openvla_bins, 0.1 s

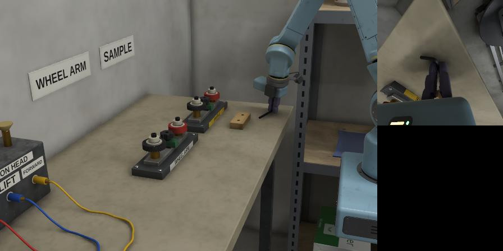R 275 -54 1430, -2 86 52, 71 37 -59, 6. Camera 1337, -3 -93 -36

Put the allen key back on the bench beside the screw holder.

128 128 129 118 130 126 17
